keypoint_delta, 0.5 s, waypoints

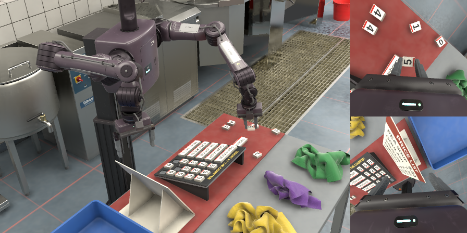R -183 827 1129, 0 100 0, -89 0 -45, 110. L 293 1057 1578, 13 98 14, 98 -10 -15, 33. Base. Camera 1145, -3 53 85, 100 6 0

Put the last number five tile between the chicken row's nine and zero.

R500500499 L430482485479505492506501434 B500500500
